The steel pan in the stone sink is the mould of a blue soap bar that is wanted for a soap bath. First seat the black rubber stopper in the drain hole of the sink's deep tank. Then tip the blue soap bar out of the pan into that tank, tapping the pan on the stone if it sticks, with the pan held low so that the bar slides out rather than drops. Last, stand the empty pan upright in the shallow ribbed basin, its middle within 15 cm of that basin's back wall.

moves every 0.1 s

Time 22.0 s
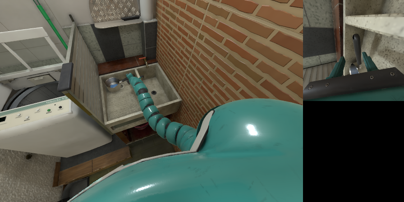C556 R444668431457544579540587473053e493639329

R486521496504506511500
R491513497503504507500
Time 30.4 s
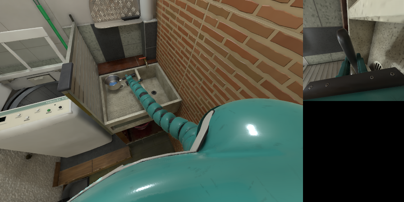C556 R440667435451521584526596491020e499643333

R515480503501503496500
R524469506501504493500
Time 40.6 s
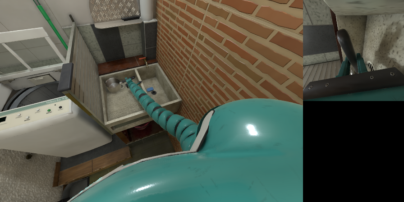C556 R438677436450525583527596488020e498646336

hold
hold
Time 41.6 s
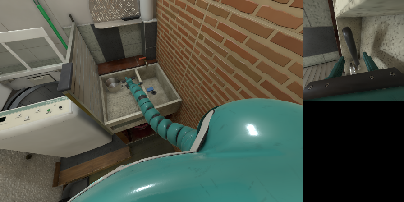C556 R441673428453534582529593478055e495647326

R516473476490504496500
R514467476489504496512
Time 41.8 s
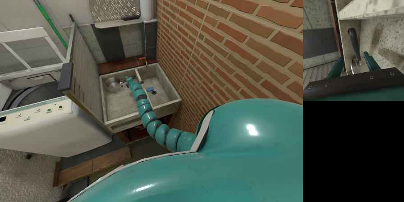C556 R445668423456541580531590471067e490643320

R513463478490503497500
R512463480491503497504
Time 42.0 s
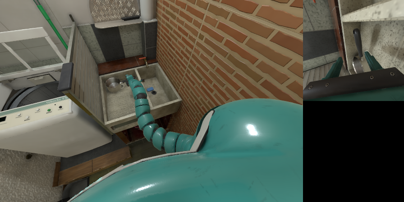C556 R448660419458547578532588464071e486637315

R509469483492503497500
R506475486494502497500
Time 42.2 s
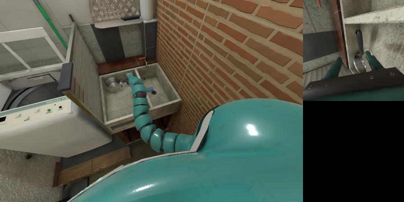C556 R449654416460552576532585458071e483632313

R501485491
Re498505502
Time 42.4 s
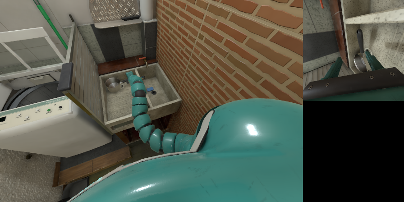C556 R450652414461553575533584457071e481629312

R498498498
hold
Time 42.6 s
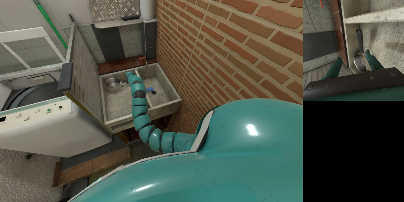C556 R450651414461554575533584457071e481631312

R500498499
hold
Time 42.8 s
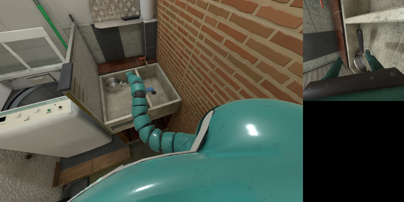C556 R450651414461554575533584457071e481631312

hold
hold
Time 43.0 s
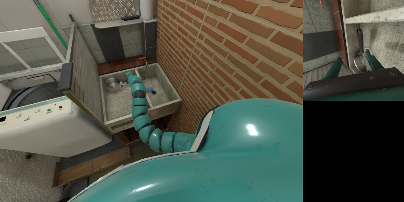C556 R450651414461554575533584457071e481631312

hold
hold
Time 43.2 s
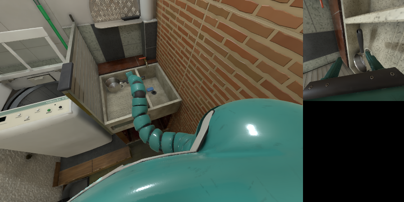C556 R450651414461554575533584457071e481631312

hold
hold
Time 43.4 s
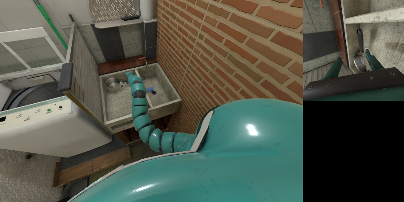C556 R450651414461554575533584457071e481631312

done
